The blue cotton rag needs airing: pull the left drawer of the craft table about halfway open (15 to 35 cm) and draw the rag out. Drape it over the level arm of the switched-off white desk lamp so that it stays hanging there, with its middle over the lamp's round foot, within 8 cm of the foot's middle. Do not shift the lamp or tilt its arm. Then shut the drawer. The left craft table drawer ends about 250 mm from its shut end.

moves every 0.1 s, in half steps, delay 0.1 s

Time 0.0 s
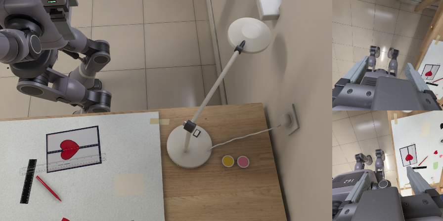C568 R440645368501600501506500400094e384625339 L471667445500600499505499400094e428631500

hold
R500506500 L500506500
R500518500e500518500 L500518500e500518500
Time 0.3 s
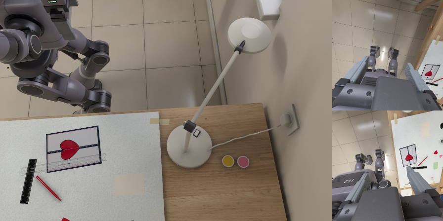C568 R440645368501600501506500400094e384625339 L471667445500600499505499400094e428631500

R500536500e500536500 L500536500e500536500
R500548500e499546498 L500550500e501546502
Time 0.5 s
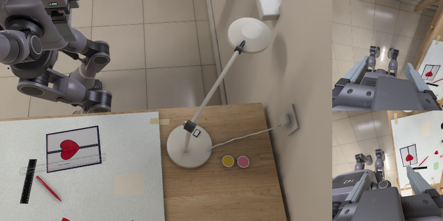C568 R440648369501600501506500400094e384627339 L471669445500600499505499400094e428632500

R500550500e499546496 L500552500e501544504
R500548500e499546498 L500548500e501544502
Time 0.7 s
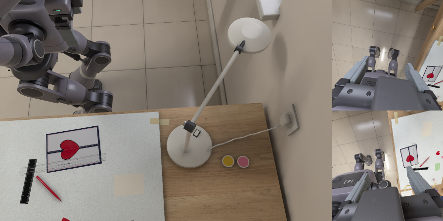C568 R440653369501600501506500400094e384632338 L471675445500600499505499400094e428637501

R500544500e500544500 L500542500e500544500
R500536500e501540504 L500536500e499542496
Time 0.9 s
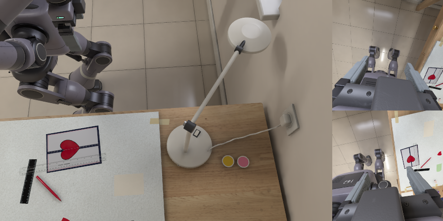C568 R440658369501600500506500400094e384637338 L471680445500600499505499400094e428642501

R500522500e502532506 L500522500e498536494
L500508500e499518496
